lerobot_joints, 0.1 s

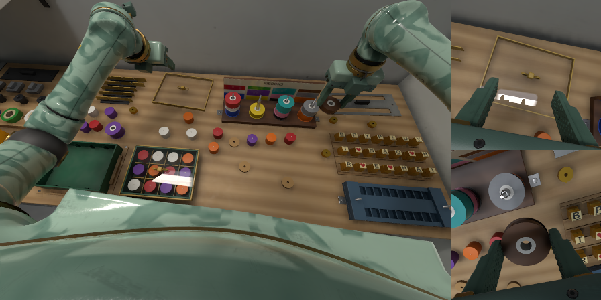R joints 70 42 -64 90 113 -120 -97, 517 -253 155, -1 1 -100, 1 -100 -1, 54. L joints 41 37 -27 107 66 -107 -114, 573 279 180, 57 -1 -82, 0 -100 1, 65. Torso joints 354. Base. Camera 122 9 568, 43 6 -90, 14 -99 0
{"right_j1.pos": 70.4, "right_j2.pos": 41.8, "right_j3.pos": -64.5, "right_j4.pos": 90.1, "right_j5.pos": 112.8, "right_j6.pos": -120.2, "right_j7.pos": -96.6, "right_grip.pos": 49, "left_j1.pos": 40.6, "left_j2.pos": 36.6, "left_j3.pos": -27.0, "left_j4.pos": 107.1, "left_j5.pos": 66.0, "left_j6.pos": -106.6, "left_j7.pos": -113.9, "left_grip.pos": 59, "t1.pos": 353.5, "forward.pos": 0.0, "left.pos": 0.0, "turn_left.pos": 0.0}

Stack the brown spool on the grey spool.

{"right_j1.pos": 70.4, "right_j2.pos": 41.9, "right_j3.pos": -64.5, "right_j4.pos": 90.4, "right_j5.pos": 112.8, "right_j6.pos": -120.2, "right_j7.pos": -96.4, "right_grip.pos": 42, "left_j1.pos": 40.5, "left_j2.pos": 36.7, "left_j3.pos": -27.0, "left_j4.pos": 107.1, "left_j5.pos": 66.1, "left_j6.pos": -106.6, "left_j7.pos": -113.9, "left_grip.pos": 59, "t1.pos": 353.5, "forward.pos": 3.3, "left.pos": -9.9, "turn_left.pos": 2.8}
